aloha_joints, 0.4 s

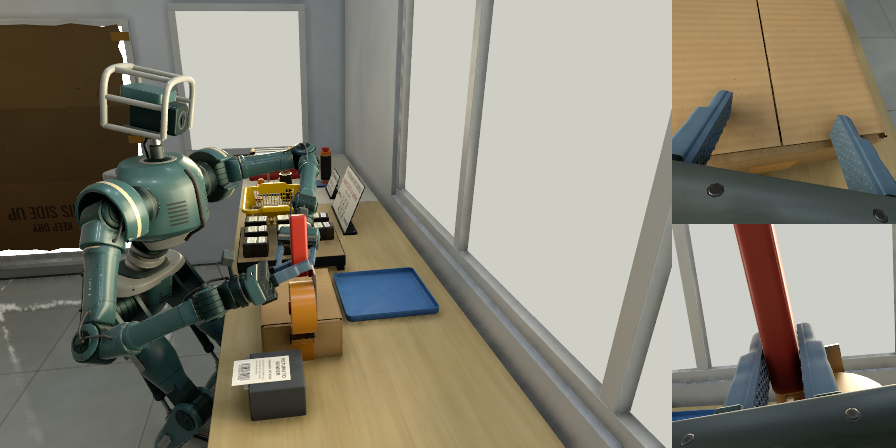R joints 24 38 -10 102 -67 15 -69, 598 -244 265, 79 51 34, 50 -86 11, 22. L joints 100 40 -110 110 -70 24 -22, 455 -12 120, 17 -77 -61, -98 -21 -1, 78. Torso joints 294. Base. Camera 977 -1023 690, -34 87 -36, 93 36 -1
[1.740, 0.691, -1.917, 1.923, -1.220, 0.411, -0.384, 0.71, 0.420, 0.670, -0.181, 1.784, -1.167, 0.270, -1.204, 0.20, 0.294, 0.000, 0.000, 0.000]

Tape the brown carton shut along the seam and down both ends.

[1.745, 0.679, -1.938, 1.919, -1.241, 0.412, -0.370, 0.71, 0.382, 0.602, -0.128, 1.756, -1.144, 0.327, -1.292, 0.00, 0.293, 0.000, 0.000, 0.000]
